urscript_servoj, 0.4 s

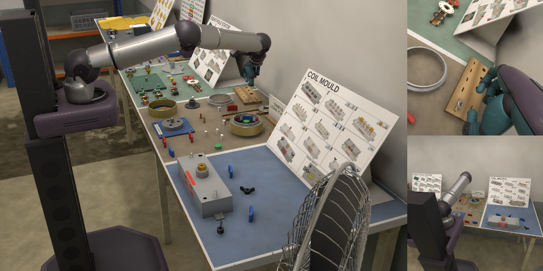R joints 9 78 46 38 -9 63 -77, 725 167 90, 0 0 -100, 15 99 0, 18, tips 17 24 106, 17 70 108, 6 44 74, -10 40 66, -22 39 59. Torso joints 696. Base. Camera 46 -1335 706, 26 85 -46, 95 -32 -4
servoj([0.1560, 1.3534, 0.7943, 0.6610, -0.1517, 1.0925, -1.3501])
rq_move(207)
set_thumb([0.017, 0.024, 0.106])
set_index([0.017, 0.070, 0.108])
set_middle([0.006, 0.044, 0.074])
set_ring([-0.010, 0.040, 0.066])
set_little([-0.022, 0.039, 0.059])
set_torso([0.696])
set_base([0.000, 0.000, 0.0000])

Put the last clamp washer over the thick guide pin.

servoj([0.0755, 1.4754, 0.7890, 0.4925, -0.1558, 1.1318, -1.4040])
set_index([0.017, 0.070, 0.107])
set_middle([0.006, 0.043, 0.074])
set_ring([-0.010, 0.040, 0.065])
